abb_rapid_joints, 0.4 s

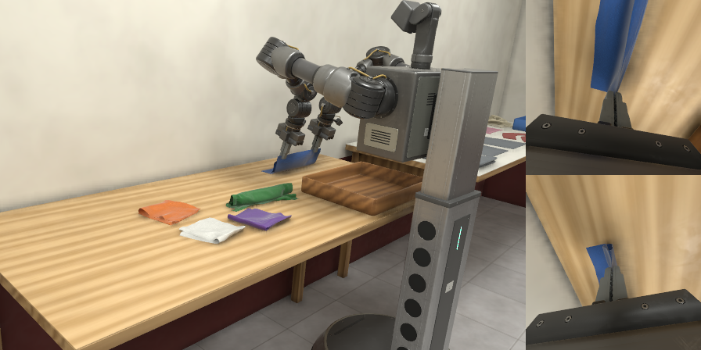R joints 105 15 -121 103 -58 -8 81, 563 -126 881, 28 2 -96, -96 -8 -28, 2. L joints 106 6 -122 102 -60 -7 100, 545 82 881, 28 3 -96, -96 -9 -28, 2. Torso joints 701. Base. Camera -769 1437 1346, 70 -66 -28, -67 -74 7
T_ROB_R: MoveAbsJ [105.0,14.9,-121.4,103.2,-57.9,-7.8,81.3], vmax, fine, tool0;
T_ROB_R: g_MoveTo 1.9;
T_ROB_L: MoveAbsJ [106.0,6.0,-121.7,102.3,-60.4,-6.5,99.6], vmax, fine, tool0;
T_ROB_L: g_MoveTo 1.9;
Set_torso [701.5];
Set_base [0.0,0.0,0.0];

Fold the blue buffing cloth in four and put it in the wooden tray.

T_ROB_R: MoveAbsJ [102.0,15.6,-123.1,112.4,-57.5,-21.0,88.2], vmax, fine, tool0;
T_ROB_R: g_MoveTo 0.0;
T_ROB_L: MoveAbsJ [103.5,3.3,-124.1,110.3,-61.3,-18.0,109.3], vmax, fine, tool0;
T_ROB_L: g_MoveTo 0.8;
Set_base [-0.1,0.0,0.0];
